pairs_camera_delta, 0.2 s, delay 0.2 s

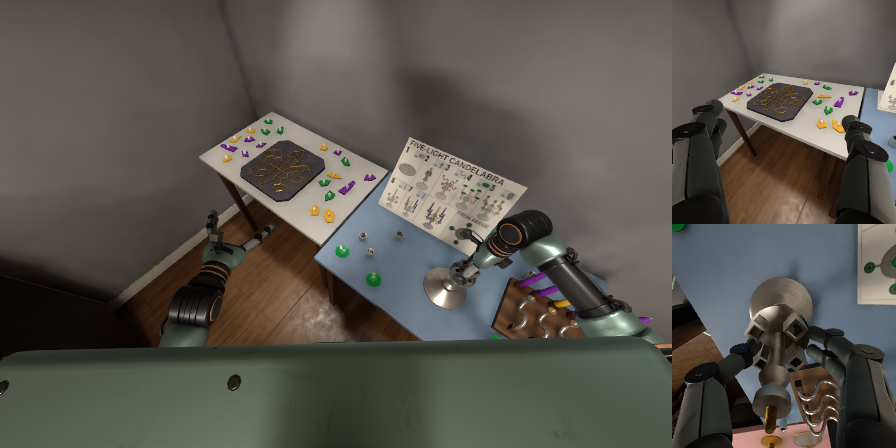R 396 136 672, 0 54 84, 77 -54 34, 49, tips 0 -34 145, 12 33 146, -12 33 147. L -252 -3 601, 6 -68 73, 98 18 9, 126, tips 0 75 145, 12 -74 147, -12 -74 147. Base. Camera 1567, 0 -54 -84

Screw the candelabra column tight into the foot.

R: position x=+2 y=+0 z=+0 rotation rx=+0.2 ry=+0.3 rz=+0.6 grip=-10 thumb thumb_x=+0 thumb_y=+3 thumb_z=+0 index index_x=+0 index_y=-7 index_z=+0 middle middle_x=+0 middle_y=-7 middle_z=+0 | L: position x=+0 y=+0 z=+0 thumb thumb_x=+0 thumb_y=+0 thumb_z=+0 | base forward=+0 left=+0 turn_left=+0.0
